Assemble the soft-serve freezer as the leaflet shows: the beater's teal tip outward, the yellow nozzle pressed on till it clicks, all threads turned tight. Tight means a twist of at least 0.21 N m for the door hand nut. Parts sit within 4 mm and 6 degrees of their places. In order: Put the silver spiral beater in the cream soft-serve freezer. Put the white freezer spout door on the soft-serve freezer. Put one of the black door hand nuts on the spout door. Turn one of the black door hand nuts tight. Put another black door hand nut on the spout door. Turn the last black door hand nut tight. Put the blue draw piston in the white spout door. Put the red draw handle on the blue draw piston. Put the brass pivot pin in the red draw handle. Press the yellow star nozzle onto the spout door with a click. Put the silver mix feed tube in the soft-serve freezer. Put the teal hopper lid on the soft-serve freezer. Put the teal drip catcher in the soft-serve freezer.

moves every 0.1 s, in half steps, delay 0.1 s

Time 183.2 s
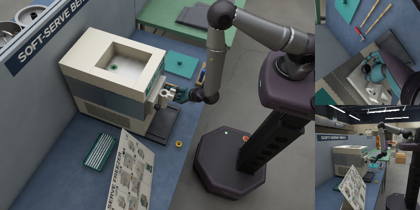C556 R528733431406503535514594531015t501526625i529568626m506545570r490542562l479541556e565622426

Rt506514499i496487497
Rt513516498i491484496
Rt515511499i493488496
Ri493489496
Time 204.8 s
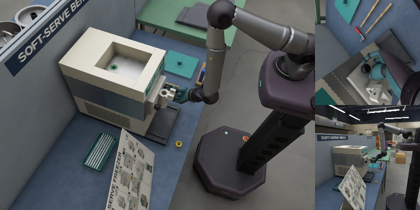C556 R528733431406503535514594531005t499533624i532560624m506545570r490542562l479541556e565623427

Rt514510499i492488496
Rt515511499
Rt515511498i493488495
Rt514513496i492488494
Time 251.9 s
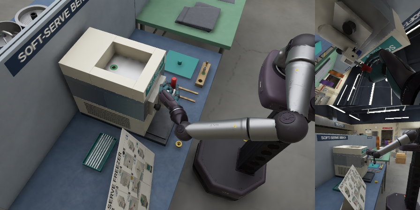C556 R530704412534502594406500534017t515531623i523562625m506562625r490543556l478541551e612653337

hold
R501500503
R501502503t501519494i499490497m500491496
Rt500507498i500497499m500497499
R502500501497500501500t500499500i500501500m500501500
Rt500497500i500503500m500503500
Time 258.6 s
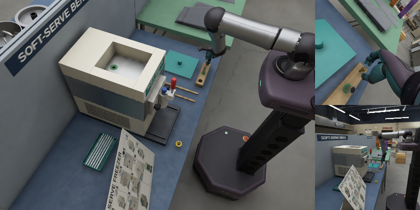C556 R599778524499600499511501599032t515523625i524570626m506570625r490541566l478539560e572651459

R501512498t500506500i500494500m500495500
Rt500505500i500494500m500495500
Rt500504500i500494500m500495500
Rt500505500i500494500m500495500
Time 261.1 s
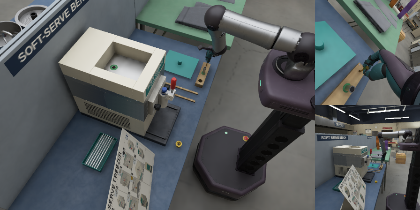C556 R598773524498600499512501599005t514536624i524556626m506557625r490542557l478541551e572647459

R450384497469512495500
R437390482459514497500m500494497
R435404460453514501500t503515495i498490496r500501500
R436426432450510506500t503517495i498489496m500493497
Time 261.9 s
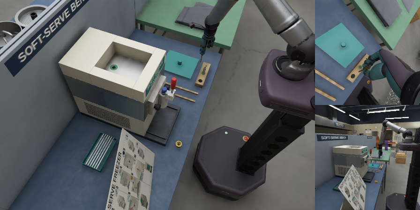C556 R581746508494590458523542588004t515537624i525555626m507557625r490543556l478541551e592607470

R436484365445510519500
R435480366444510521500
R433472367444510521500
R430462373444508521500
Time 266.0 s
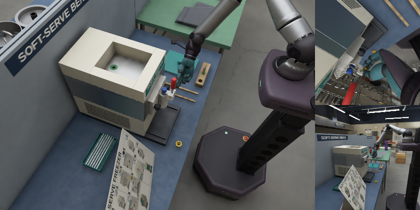C556 R536720428461507408502600507005t515536624i524555626m506556625r490543556l478542551e608617487

R497498485
R497498485
R497500485
R497500485
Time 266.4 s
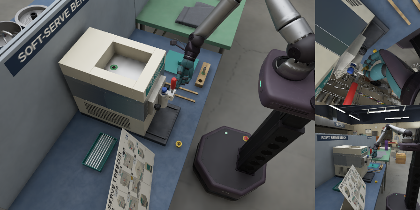C556 R535720426461507408502600507005t515536624i524555626m506556625r490543556l478542551e607617487

R498500486
R497498487
R496498487
R496498487
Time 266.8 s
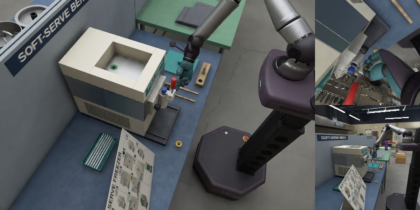C556 R534720424461507408502600507005t515536624i524555626m506556625r490543556l478542551e606617486

R497500485
hold
hold
hold
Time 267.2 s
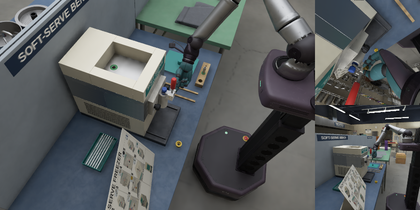C556 R534720422461507408502600507005t515536624i524555626m506556624r490543556l478542551e605618486

Rt503510497i498493497m500497499
Rt501503499i499497499m500499500
Rt500499500i500501500m500501500
R503498499t500497500i500503500m500503500
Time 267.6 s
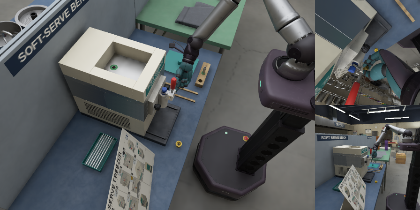C556 R534720422461507408502600507006t515535624i524556626m507556625r490543556l478542551e605618486

Rt500495500i500505500m500505500
R502498501t500489500i501514500m500512500r500498503l501498503
Rt500492500i499512499r500499503l501497505
R503498504i499507499m500507500r500498506l500499503
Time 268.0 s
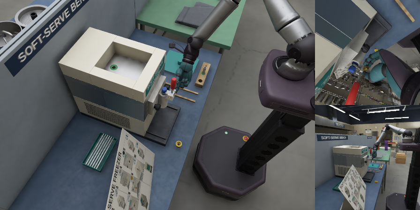C556 R534720422461507408502600507023t514527624i525565626m507565625r490542558l478541552e605617486

R511498519t501500500i499501500m500501501r500499503l500499505
R519496534r500500502
R525496548r500500502l501499504
R524494550
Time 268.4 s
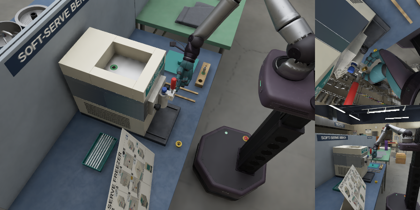C556 R535720425461507408502600507028t515525624i524569625m507568626r490541562l478539558e606617486

R518496536r500500502e521496511
Rr500500502e514500507
R504498504500500500500
R502498501
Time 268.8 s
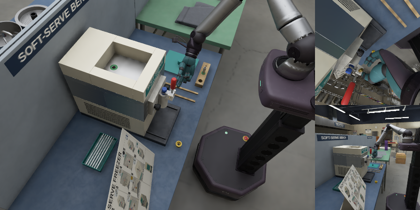C556 R538719431461507408502600507028t515526624i524569625m507568626r490541564l479539559e610616488

Rr500499501
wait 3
Rt500496501i500505501m499497497
Rt499485502i497518502m499484486
Rt500472501i497529501m499478469
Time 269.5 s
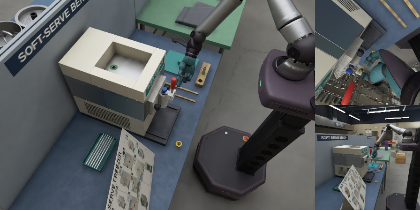C556 R538719431461507408502600507030t515524625i524571626m506566624r490540566l479539559e610616488

Rt501470499i494528498m500481459
Rt501476497i494519496m501492465
Ri495509497m501497483
Rm500499494
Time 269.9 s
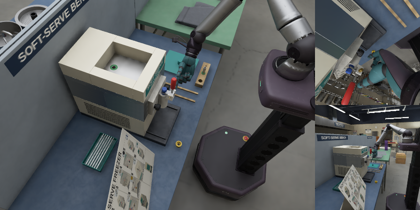C556 R538719431461507408502600507067t516491624i517602625m506544579r490540566l479539559e610616488

Rm500500497
hold
R522502487510494503500t499516501i499489501
R557506464526484511500
R589514440540474518500t500514501i500487501
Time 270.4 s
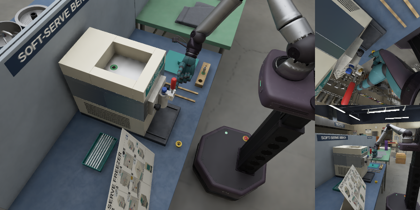C556 R538720431461508408502600508067t515491624i515603625m506544575r490540566l479539559e610616488

R604524427547468522500t500512500i500487500
R603540425550466521500t500506500i500487500
R596558425550466521500t500506500i500490500
R584574424551466519500t500504500
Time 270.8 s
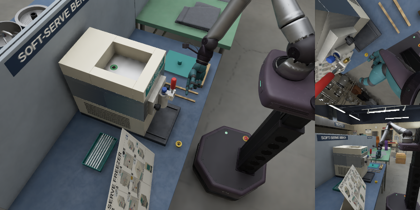C556 R554724421474527407488594531040t515509625i515584625m506544575r490540566l479539559e612610486

R571586426551470519500
R550592427553476515500t500503500
R530592432556484513500i500495500m500500499
R507588437559492512500i500499500m500500499
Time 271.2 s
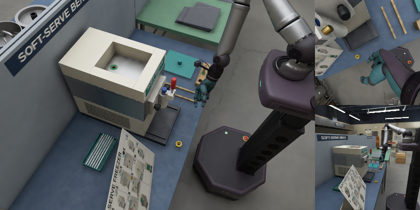C556 R566739409486551415471580553034t515513625i515580625m506544574r490540566l479539559e600617482

R490584441560498515500t500505499i500494499
R477582448557502520500t500501500i500502500m500500501
R472584454550502530500
R471588460541498539500t500498500e423634373
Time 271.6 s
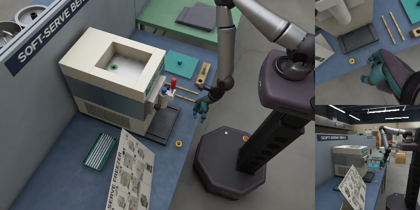C556 R566754399483574435463556574028t515516624i515575625m506544574r490540566l479539559e574629459

R470592467531494549500
R468594470526490556500
R468596470521490560500
R471592474519488559500
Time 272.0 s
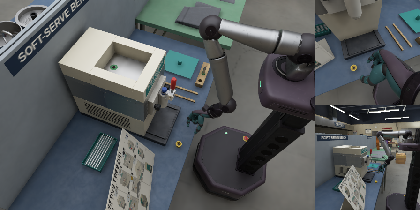C556 R560770394466580450450529581032t515515624i515579625m506544575r490540566l479539559e564652440

R476584477517488556500
R483562485512492542500
R491536491507496526500
hold
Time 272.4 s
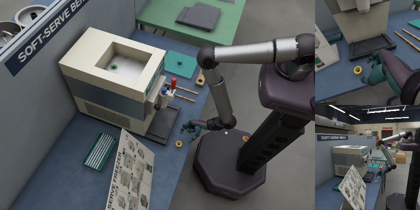C556 R555784389446571455439504579032t515514624i515579625m506544575r490540566l479539559e566677427

hold
hold
hold
hold
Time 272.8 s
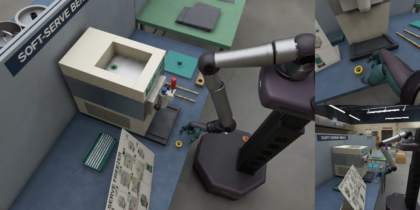C556 R554785389443569455438500579032t515514624i515579625m506544575r490540566l479539559e567680425

R501498503
R500498504
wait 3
R491512491
R480524483497498501500
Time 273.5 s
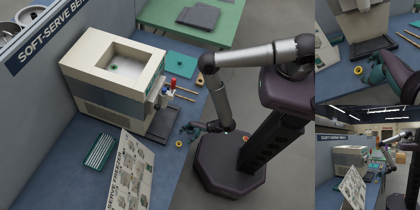C556 R553785389443569455438500579032t515514624i515579625m506544575r490540566l479539559e567680425

R475530478
R475530478
R479528480500500500500
R480526483t500506500i500495500e503510468
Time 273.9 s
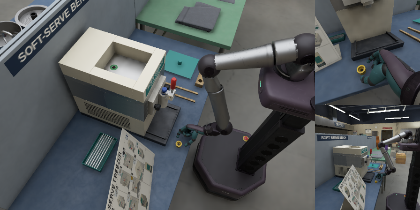C556 R550790386443568454438500578032t515514624i515579625m506544575r490540566l479539559e568683423

R486518488e501506467
R493510492i500495500
Rt500504500i500495500
Ri500495500
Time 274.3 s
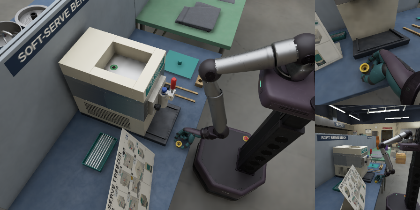C556 R547793384443568454438500578025t515520624i515574625m506544575r490540566l479539559e568684419

Rt500503500i500495500
Rt499504500i499494500
Rt499504500i499494500
Rt499504500i500494500
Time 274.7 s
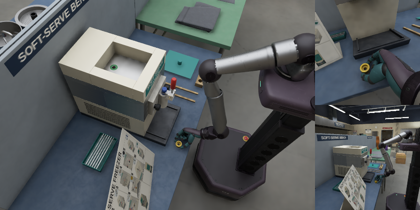C556 R546793384443568455438500578020t516522624i515570626m506544575r490540566l479539559e568684418

Rt500501500i500496499
Rt501511497i502487496m500500498r500500499l500500499
Rt501521494i503478492m500500497r500500497l500500497
Rt502528490i504473489m500500497l501500497
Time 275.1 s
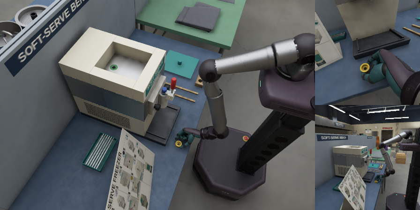C556 R546793384443568455438500578016t516524624i515567625m506544574r490540566l479539559e568684418

R502500501t501519494i503482494m500500497r500500497
Rt500515496i502486496m500500497r500500497l501501498
R502484501t500512497i502489497m500500497l501500498
R501456503t500511498i501490498m500500497r500500497l500500498
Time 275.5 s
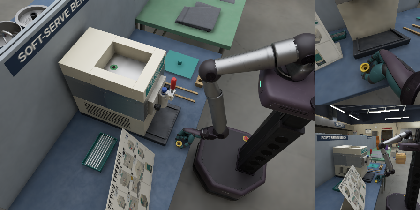C556 R546794383443568454438500578013t516526624i516564625m506544570r490540562l479539556e568684418

R500428518500504500500m500500497r500500497l500500498
R496412543500510500500m500500497l500500498
R494408573502516501500t501512497i502488496m500500497r500501498l500501498
R491406601502522501500t501515496i502485495m500500497
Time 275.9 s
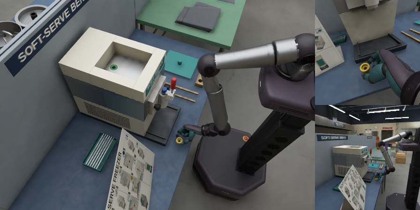C556 R546784386442568456439500580014t515526624i515565625m506544567r490540559l479539553e566677422

R483410613502528501500t501518495i503482494
R467414613501534503500t502521493i504480493m500501498r499501499l500501499
R446428598503540504500t502524492i504478492
R422442575502546505500t503526491i504475490l500501499
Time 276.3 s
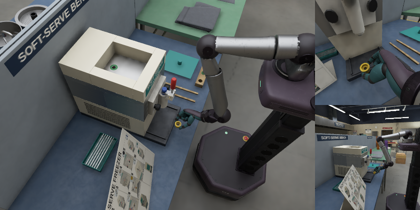C556 R543769403436569465452499588013t515526624i516565625m506544563r490541557l479540552e564662434

R408456554503548508500t502522493i502477492r500501499
R408466541503546508500t502515496i501484495
R427474530501536507500t502510498i500489497r500501499
R457484519r500501499
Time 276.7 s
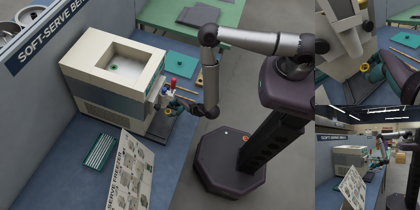C556 R528761415427566484476497597013t515527624i515565625m506545563r490542556l478541551e564655439

Ri502489497
hold
hold
hold
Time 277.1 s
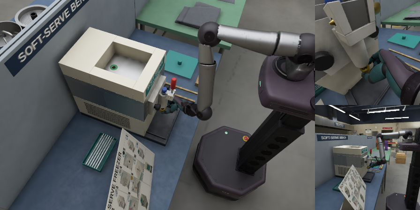C556 R522759417425565491485496599014t516526624i516565625m506545563r490543556l478541551e564654440

R503496499
R503492499499500502500
R504488500500500504500
R504486502
R504486502500500504500
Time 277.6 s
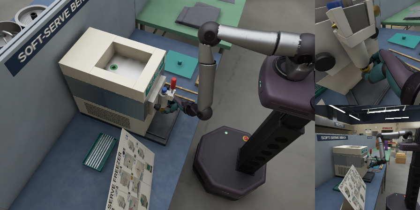C556 R523758417424564491485496599014t516526624i516565625m506545563r490543556l478541551e564654440

R502484501500500504500
R502484501
R502484501
R502486501499500502500
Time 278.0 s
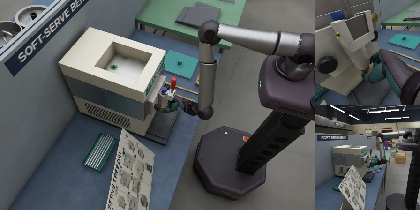C556 R523756417423563491485496599014t516526624i516565625m506545563r490543556l478541551e564653440

R504486502
R504486502
R502484501
R502482501t502515496i502487496
